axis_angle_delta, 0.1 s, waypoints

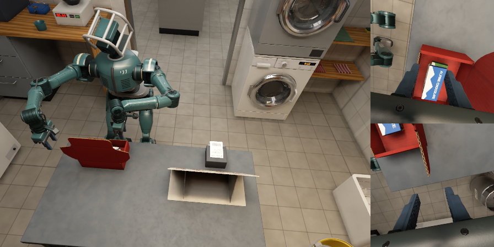R 598 -204 231, -1 0 -100, 100 0 -1, 44. L 475 120 189, 1 0 -100, 100 0 1, 44. Base. Camera 1214 465 1194, -64 -1 -76, -6 100 4

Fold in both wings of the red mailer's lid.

right position: 0.0 -0.1 0.0; rotation: 0.47 -0.61 0.63 0.8
left position: 10.5 8.4 3.7; rotation: 0.51 0.85 -0.10 0.4
base: 0.0 0.1 0.0
